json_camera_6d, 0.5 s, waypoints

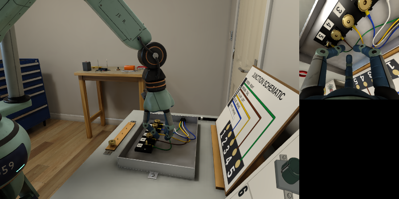R 44 111 614, 15 95 27, 99 -15 -5, 24, tips 0 -20 146, 17 10 146, -17 10 146. Base. Camera 343, -3 -95 -31
{"arm": {"position": [0.044, 0.111, 0.614], "rotation": [0.007, -0.278, 0.960, 0.988, -0.147, -0.050], "gripper": 0.024, "thumb": [0.000, -0.020, 0.146], "index": [0.017, 0.010, 0.146], "middle": [-0.017, 0.010, 0.146]}, "base": [0.000, 0.000, 0.000]}

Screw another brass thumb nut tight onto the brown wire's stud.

{"arm": {"position": [0.047, 0.127, 0.621], "rotation": [-0.036, -0.269, 0.962, 0.987, -0.163, -0.009], "gripper": 0.024, "thumb": [0.000, -0.019, 0.147], "index": [0.017, 0.010, 0.147], "middle": [-0.017, 0.010, 0.146]}, "base": [0.000, 0.000, 0.000]}
